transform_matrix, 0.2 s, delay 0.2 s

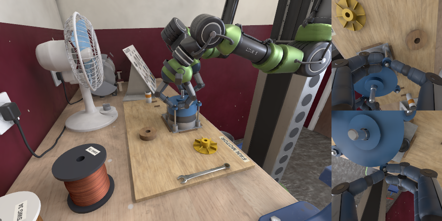R 457 38 107, -1 4 -100, 41 -91 -4, 2, tips 0 -13 129, 12 8 131, -12 4 130. L 553 134 107, 5 -2 -100, 91 -41 5, 14, tips 0 16 130, 12 -15 130, -12 -15 130. Base. Camera 721 562 322, -27 -86 -44, -95 32 -3
right matrix: 0.912 0.409 -0.013 0.457 0.409 -0.912 0.038 0.038 0.004 -0.040 -0.999 0.107; gripper: 0.002; thumb: 0.000 -0.013 0.129; index: 0.012 0.008 0.131; middle: -0.012 0.004 0.130
left matrix: 0.409 0.911 0.048 0.553 0.913 -0.408 -0.021 0.134 0.001 0.052 -0.999 0.107; gripper: 0.014; thumb: 0.000 0.016 0.130; index: 0.012 -0.015 0.130; middle: -0.012 -0.015 0.130
base: 0.000 0.000 0.000

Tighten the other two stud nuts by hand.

right matrix: 1.000 0.010 -0.001 0.456 0.010 -0.999 0.046 0.041 0.000 -0.046 -0.999 0.107; gripper: 0.000; thumb: 0.000 -0.009 0.127; index: 0.012 0.004 0.129; middle: -0.012 0.002 0.129
left matrix: 0.410 0.911 0.048 0.553 0.912 -0.409 -0.019 0.134 0.002 0.052 -0.999 0.107; gripper: 0.013; middle: -0.012 -0.014 0.131
